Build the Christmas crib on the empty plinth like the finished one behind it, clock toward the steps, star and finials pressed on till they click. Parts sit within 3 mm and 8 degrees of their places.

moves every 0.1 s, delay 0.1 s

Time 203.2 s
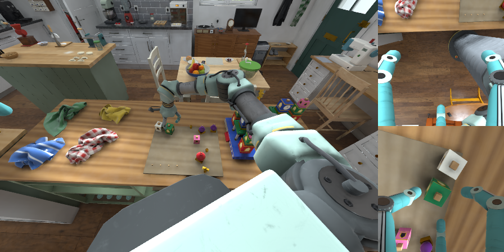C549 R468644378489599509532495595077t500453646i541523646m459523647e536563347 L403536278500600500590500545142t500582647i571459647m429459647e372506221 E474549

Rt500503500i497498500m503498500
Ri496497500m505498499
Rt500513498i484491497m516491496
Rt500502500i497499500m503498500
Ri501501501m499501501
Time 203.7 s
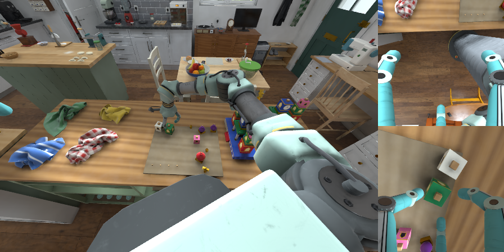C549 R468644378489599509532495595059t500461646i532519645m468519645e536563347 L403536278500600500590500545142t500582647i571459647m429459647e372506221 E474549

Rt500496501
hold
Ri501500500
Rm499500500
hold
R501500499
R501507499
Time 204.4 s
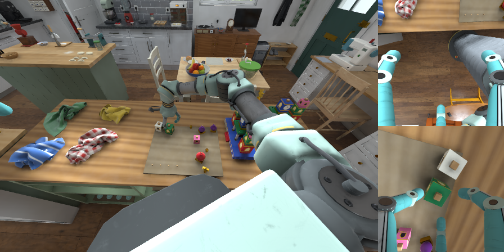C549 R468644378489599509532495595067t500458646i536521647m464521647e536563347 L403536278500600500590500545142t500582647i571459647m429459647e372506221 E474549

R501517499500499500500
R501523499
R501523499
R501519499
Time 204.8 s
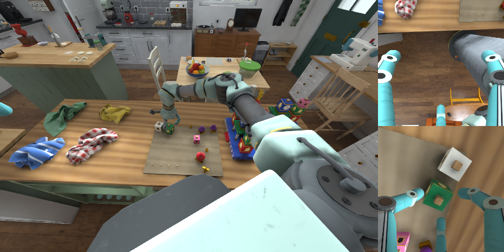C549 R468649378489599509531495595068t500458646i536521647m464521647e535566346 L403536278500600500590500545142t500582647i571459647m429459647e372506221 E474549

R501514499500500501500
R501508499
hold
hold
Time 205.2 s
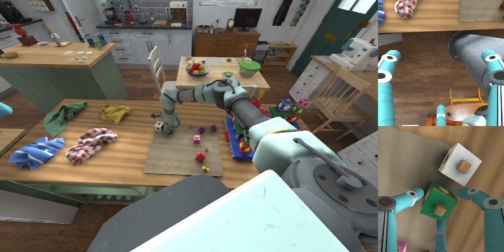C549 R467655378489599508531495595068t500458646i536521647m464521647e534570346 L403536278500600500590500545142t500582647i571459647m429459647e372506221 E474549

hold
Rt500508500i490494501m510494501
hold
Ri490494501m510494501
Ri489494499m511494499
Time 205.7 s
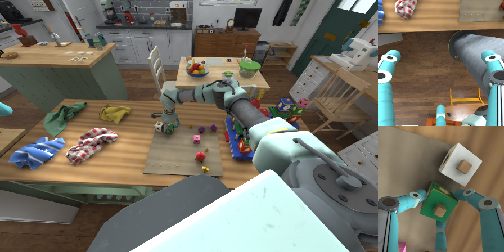C549 R467656378489599509531495595053t500464647i530517648m470517648e534571346 L403536278500600500590500545142t500582647i571459647m429459647e372506221 E474549

Rt500503500i487494498m513494498
Rt500504500
Rt500506500
Rt500508499
Rt500509498i487496497
Rt500509496
hold
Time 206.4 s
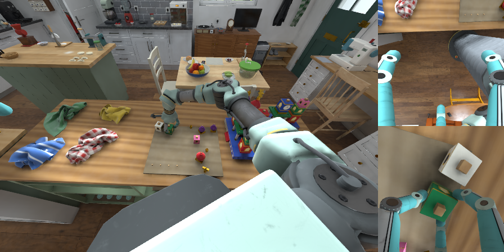C549 R467655378489599509531495595050t500466647i529515649m471516649e534570346 L403536278500600500590500545142t500582647i571459647m429459647e372506221 E474549

hold
hold
R502484499500501500500
R504468499500502500500
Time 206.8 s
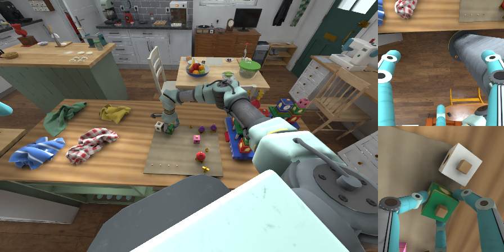C549 R467655378489599508531495595049t500468646i529516649m471516649e534571346 L403536278500600500590500545142t500582647i571459647m429459647e372506221 E474549

R508451500500505500500
R514444500500508500500
R522441502500510500500
R529442503500511500500
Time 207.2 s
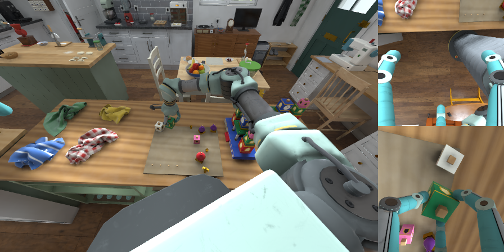C549 R470641378489599509537495593049t500468645i529516649m471516649e539561347 L403536278500600500590500545142t500582647i571459647m429459647e372506221 E474549

R536447504500511500500
R542452504500510500500
R548458505500510500500
R551461506500510500500
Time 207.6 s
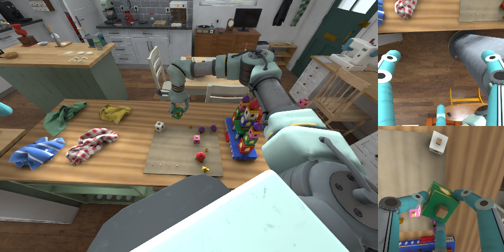C549 R484619381491599511550495586049t500468645i528516649m471516649e552548348 L403536278500600500590500545142t500582647i571459647m429459647e372506221 E474549

R553463506500510499500
R553464506500510499500
R553464506500511499500
R552464506500511500500
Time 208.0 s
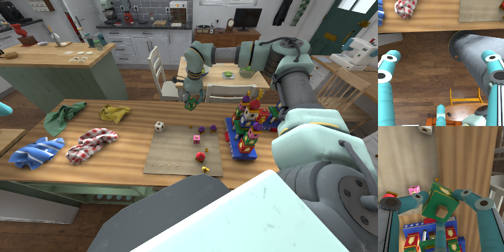C549 R503606383493599513561494579049t500468645i528516649m471516649e569540344 L403536278500600500590500545142t500582647i571459647m429459647e372506221 E474549

R552464506500510500500
R552464505500510499500
R553464505500510499500
R553464506500511499500
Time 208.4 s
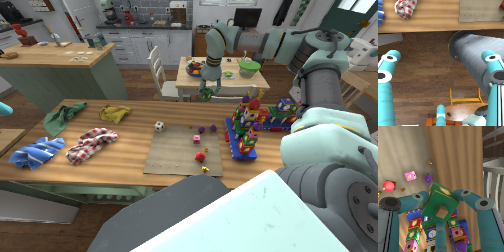C549 R523593386495599514572494570049t500468645i528516649m471516649e583534338 L403536278500600500590500545142t500582647i571459647m429459647e372506221 E474549

R552464506500510500500
R552464506500510499500
R552465506500510499500
R554467506500511499500
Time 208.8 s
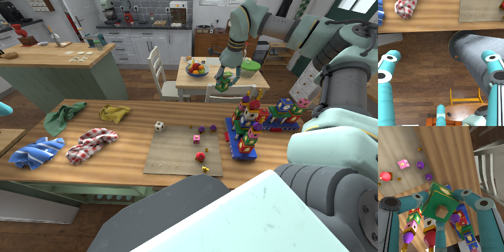C549 R542580389497599514580494560049t500468645i528516649m471516649e593530332 L403536278500600500590500545142t500582647i571459647m429459647e372506221 E474549

R555469506500511500500
R557472506501510499500
R558478506500510499500
R559484507500510499500
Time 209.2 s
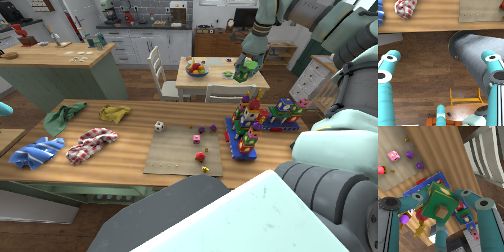C549 R563569392499599515587494548049t500468645i528516649m471516649e600527326 L403536278500600500590500545142t500582647i571459647m429459647e372506221 E474549

R560494507500511499500
R559505506500511499500
R556519506501511499500
R550531506501510499500
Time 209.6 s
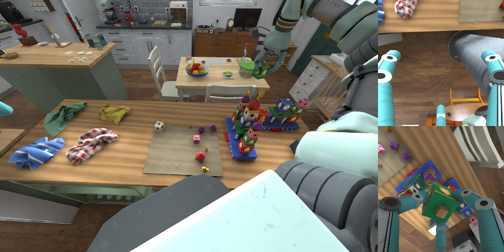C549 R583568395501599514593494537049t500468645i528516649m471516649e605527322 L403536278500600500590500545142t500582647i571459647m429459647e372506221 E474549

R543542504500510499500
R537548503500510499500
R531551502500510499500
R528553502501510499500
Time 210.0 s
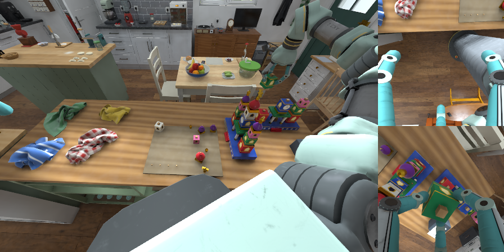C549 R602585398504599514597493523049t500468645i528516649m471516649e609535320 L403536278500600500590500545142t500582647i571459647m429459647e371506221 E474549

R526554502501511500500
R526554502501511500500
R524552502501510500500
R522548501500510499500
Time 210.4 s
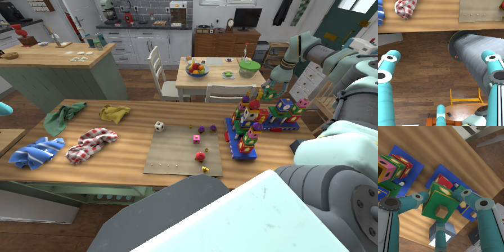C549 R612606400506599513599493510049t500468645i528516649m471516649e611544320 L403536278500600500590500545142t500582647i571459647m429459647e371506221 E474549

R518541501500509499500
R514534500501508500500
R510526499501505500500
R506519499
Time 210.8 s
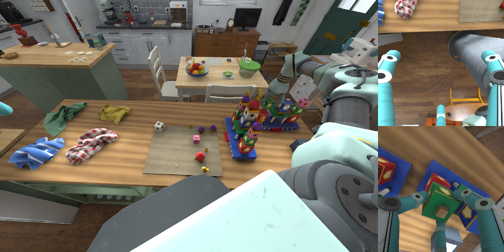C549 R618621401508599513600492500049t500468645i528516649m471516649e609550323 L403536278500600500590500545142t500582647i571459647m429459647e371506221 E474549

R503510498
R501503498
hold
hold
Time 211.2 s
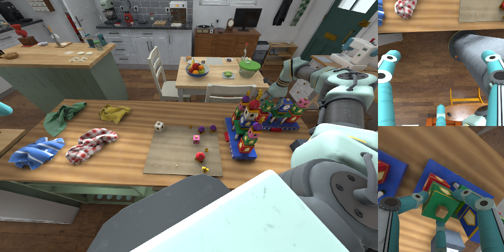C549 R620626401508599513600492497049t500468645i528516649m471516649e608553324 L403536278500600500590500545142t500582647i571459647m429459647e371506221 E474549

hold
hold
hold
R497497498
R497497497
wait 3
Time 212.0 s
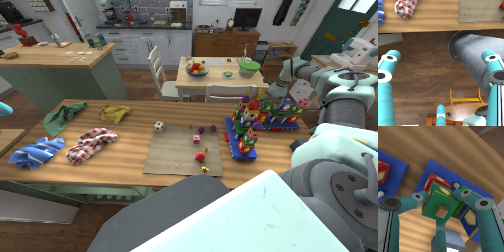C549 R620626401508599513600492498049t500468645i528516649m471516649e608553324 L403536278500600500590500545142t500582647i571459647m429459647e371506221 E474549

R498498498499500499500
R497499498498500497500
R497501499
R498504498
R500506498
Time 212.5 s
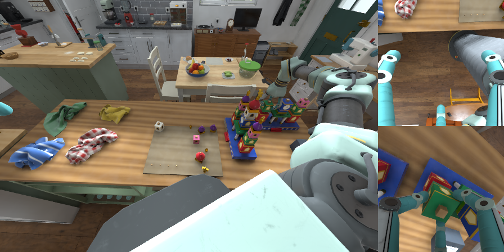C549 R619627401510599511599490498049t500468645i528516649m471516649e607553325 L403536278500600500590500545142t500582647i571459647m429459647e371506221 E474549

R500507498
R500506498
R499504498
hold
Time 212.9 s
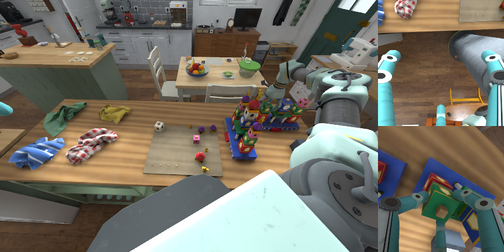C549 R619630401511599511599490498049t500468645i528516649m471516649e606554325 L403536278500600500590500545142t500582647i571459647m429459647e371506221 E474549

hold
hold
Rt500498501i491496498m509496498
Rt500499500i497499499m503499499
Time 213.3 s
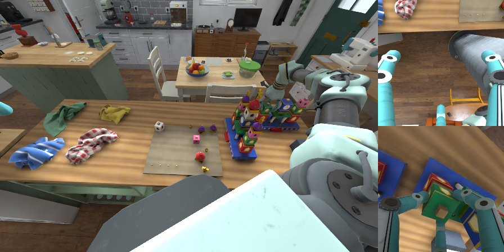C549 R619631400511599511599489498049t500468645i528516649m471516649e606554325 L403536278500600500590500545142t500582647i571459647m429459647e371506221 E474549

Ri501500500m499500500
Rt500499500i502502500m498502500
Rt500498500i503502500m497502500
Rt500496500i503503500m497503500
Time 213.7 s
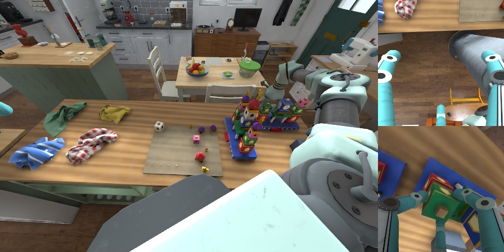C549 R619631401511599511599490498053t500466646i530516650m469516650e606554325 L403536278500600500590500545142t500582647i571459647m429459647e371506221 E474549

Rt500490500i509506498m492506498
Rt500493501i506504498m495504498
Rt500497501i503502498m497502498
Rm500500499
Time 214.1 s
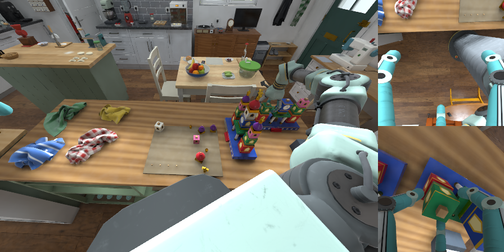C549 R619631401511599511599490498068t500458646i537521648m463521648e606554325 L403536278500600500590500545142t500582647i571459647m429459647e371506221 E474549

R499496498i499500499m501500499
R499486498i499500499m501500499
R498473497
R494458496500497500500
R491448494500493500500
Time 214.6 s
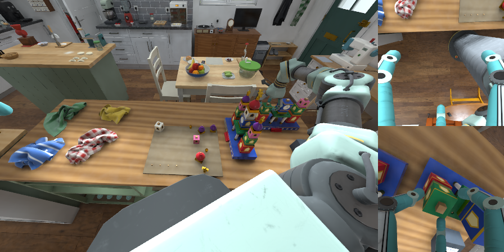C549 R619627400511599511599490498066t500459647i536520647m464521647e607553324 L403536278500600500590500545142t500582647i571459647m429459647e371506221 E474549

R486442493500489500500
R482440491500487500500
R478441490500485500500e504477494
R475443489500485500500
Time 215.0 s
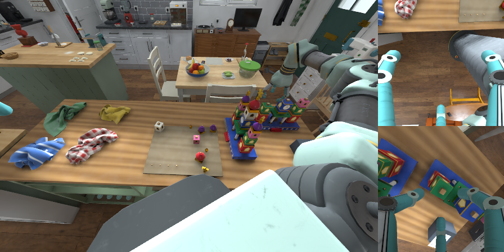C549 R615607399509599513599490510066t500459647i536520647m464521647e611546320 L403536278500600500590500545142t500582647i571459647m429459647e371506221 E474549

R472444488499485500500
R470445487499486501500
R466448486499486501500
R463451485500485501500
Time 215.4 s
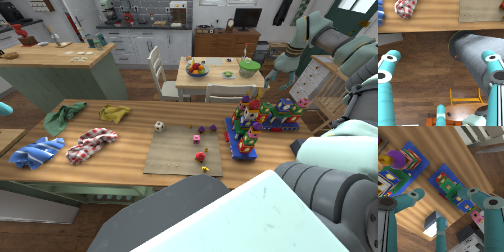C549 R605586395506599514595490529066t500459647i536520647m464521647e613538317 L403536278500600500590500545142t500582647i571459647m429459647e371506221 E474549

R457456483500485500500
R453462481500485500500
R449471479500485500500
R446479478499485501500
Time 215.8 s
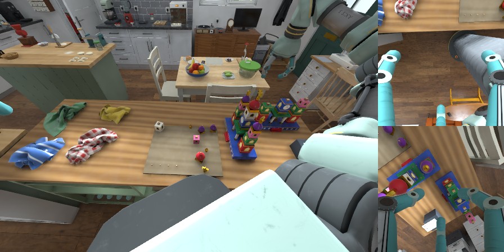C549 R590570389503599515588490546066t500459647i536520647m464521647e611531317 L403536278500600500590500545142t500582647i571459647m429459647e371506221 E474549

R444489477499486501500
R442497477499486501500
R443507477500486501500
R445515478500485501500
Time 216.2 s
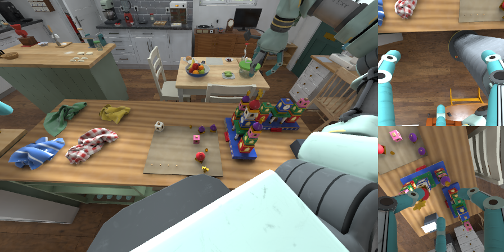C549 R572565383500599515579491560066t500459647i536520647m464521647e609528318 L403536278500600500590500545142t500582647i571459647m429459647e372506222 E474549

R449524480500485501500
R453532481500485501500
R458539483499485501500
R462544484499485501500
